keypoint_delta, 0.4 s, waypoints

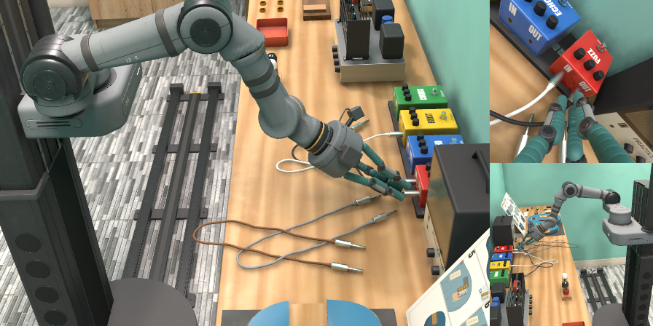R 261 838 1025, 78 62 -3, 62 -79 -3, 13. Base. Camera 884, -4 59 81, 100 6 0

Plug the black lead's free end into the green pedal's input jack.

R486473522494508501507492501 B500500500
